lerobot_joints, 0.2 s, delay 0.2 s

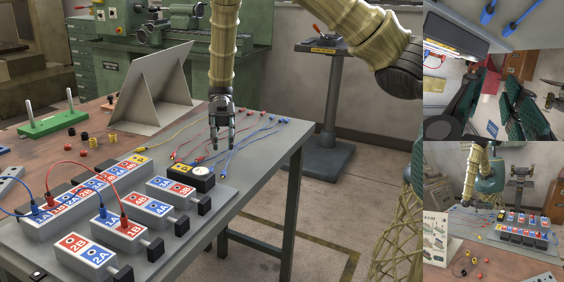R joints 140 35 -59 121 67 -93 2, 407 -553 108, 59 74 -32, -79 62 0, 32. Torso joints 635. Camera 1036 171 548, -57 -71 -42, -77 63 -1
{"j1.pos": 139.6, "j2.pos": 34.7, "j3.pos": -58.5, "j4.pos": 120.7, "j5.pos": 66.7, "j6.pos": -92.9, "j7.pos": 1.9, "grip.pos": 28, "t1.pos": 635.1}

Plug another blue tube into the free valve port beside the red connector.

{"j1.pos": 139.3, "j2.pos": 40.7, "j3.pos": -57.9, "j4.pos": 124.0, "j5.pos": 75.0, "j6.pos": -91.3, "j7.pos": -1.8, "grip.pos": 28, "t1.pos": 634.3}
